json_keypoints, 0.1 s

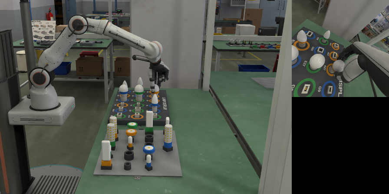R 682 177 107, 0 -1 -100, 27 96 -1, 50, tips 21 29 177, 34 100 178, 9 100 178, -14 57 94, -30 55 85. Base. Camera 678 -1632 662, -3 95 -32, 100 3 1
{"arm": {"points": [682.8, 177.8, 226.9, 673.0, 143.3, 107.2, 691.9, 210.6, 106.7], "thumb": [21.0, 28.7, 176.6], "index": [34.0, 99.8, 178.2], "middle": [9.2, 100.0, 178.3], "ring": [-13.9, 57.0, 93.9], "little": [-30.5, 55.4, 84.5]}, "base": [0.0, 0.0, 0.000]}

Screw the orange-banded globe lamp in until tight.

{"arm": {"points": [683.0, 177.7, 226.8, 671.2, 153.2, 107.0, 694.5, 200.4, 106.7], "thumb": [22.0, 42.9, 174.5], "index": [33.0, 92.3, 176.8], "middle": [8.7, 94.9, 176.2], "ring": [-13.9, 57.1, 89.7], "little": [-29.5, 56.4, 80.6]}, "base": [0.0, 0.1, 0.000]}
